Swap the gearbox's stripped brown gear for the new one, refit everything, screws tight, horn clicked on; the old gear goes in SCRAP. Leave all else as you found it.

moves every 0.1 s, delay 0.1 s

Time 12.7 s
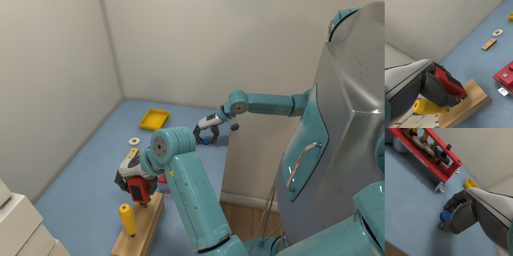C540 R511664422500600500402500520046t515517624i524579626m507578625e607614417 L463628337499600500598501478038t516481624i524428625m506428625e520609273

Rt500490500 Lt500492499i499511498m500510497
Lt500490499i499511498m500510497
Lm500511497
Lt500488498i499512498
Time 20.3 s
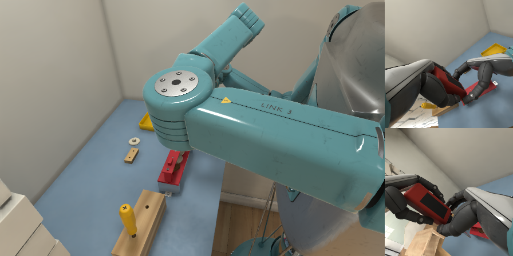C540 R498596385508507401401513493061t515509624i524584625m506584625e583616413 L498587382500600500599500489036t515481624i524431626m506431625e494549313

Rt500495500i500505500
hold
Rt500501500
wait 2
R501500506
R502500518
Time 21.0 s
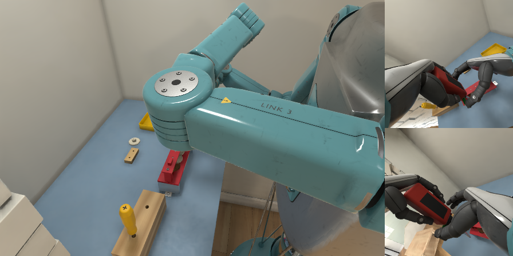C540 R498596385508507401401513493070t515504624i524589625m506589625e583616413 L498587382500600500599500489036t515481624i524431626m506431625e494549313

R503501532
R504502543
R502504543503500500500
R499506533508500500500
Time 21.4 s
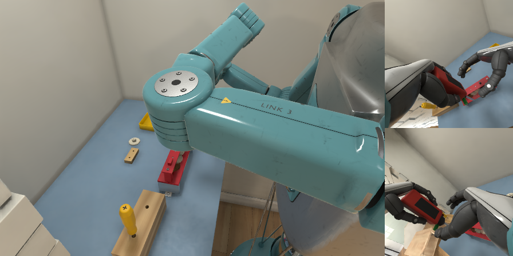C540 R499597400508507401401513493070t515504624i524589625m506589625e582613422 L498587382500600500599500489036t515481624i524431626m506431625e493549313

R498507520513501500500
R498506512516501500500
R498505509518501500500 L499500504500502500500e500495501
R497506509518501500500 L496502512500506500500e501489503
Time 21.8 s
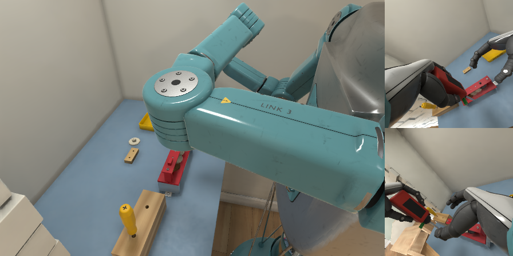C540 R498600408507526404401514496070t515504624i524589625m506589625e581609429 L498587382500600500599500489036t515481624i524431626m506431625e493548314

R496508510518501500500 L492504521500510501500
R495509511518501501500 L489506528500514502500
R495509511518501501500 L488508532501517502500
R495509512519502500500 L488508534501518502500
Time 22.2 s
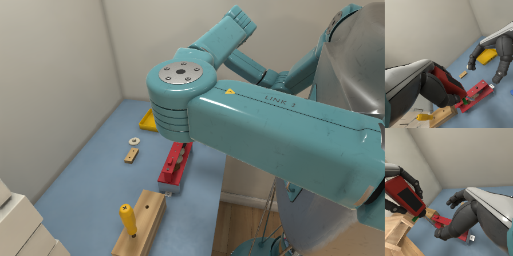C540 R496604413505551414401513502070t515504624i524589625m506589625e581606434 L494590392498600500596502473036t515481624i524431626m506431625e495547316

R496510511519502500500 L489508532501518502500
R496510511518501501500 L489507530501518502500
R495509510518501501500 L491508525501515501500
R495510510518501500500 L493510518501510501500
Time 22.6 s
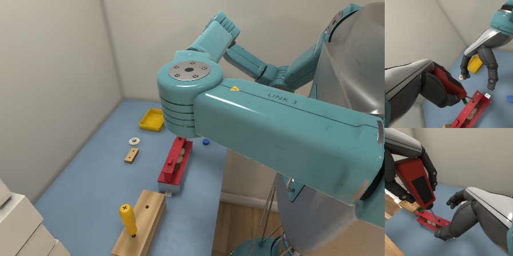C540 R494610418503572431401511507070t515504624i524589625m506589625e581603438 L489593405496600501586504449036t515481624i524431626m506431625e498548320

R496510510518501500500 L496514511501505501500
R496510510518501500500e499497502 L499517505
R495510510518501501500 L500515501
R495510510518501501500 L500507500
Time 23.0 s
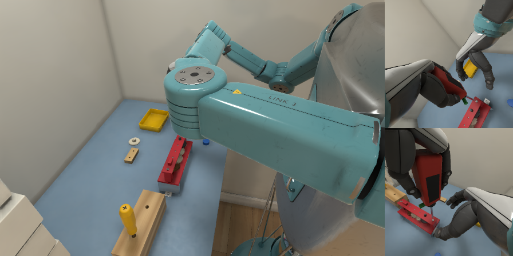C540 R492615424502588452401508511070t515504624i524589625m506589625e580601439 L487600409495600502583505444036t515481624i524431626m506431625e499552321

R496511510518501500500
R496511510518501500500
R495511509518501500500
R495511509518501500500
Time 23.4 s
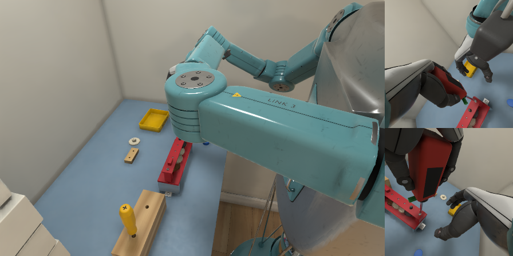C540 R490620429501597477401504514070t515504624i524589625m506589625e580600441 L487601409495600502583505444036t515481624i524431626m506431625e499552321

R496510508516501501500
R497508507513501501500
R499505504508501500500
R500502502503500500500
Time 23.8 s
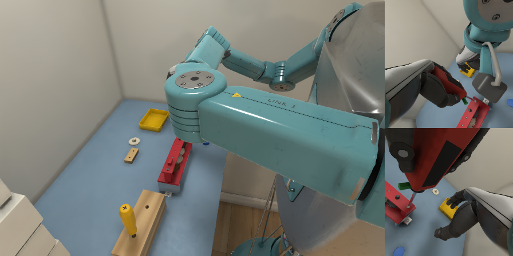C540 R488624433500600498401500516070t515504624i524589625m506589625e580600440 L487601409495600502583505444036t515481624i524431626m506431625e499552321

hold
R500500500
hold
hold
hold
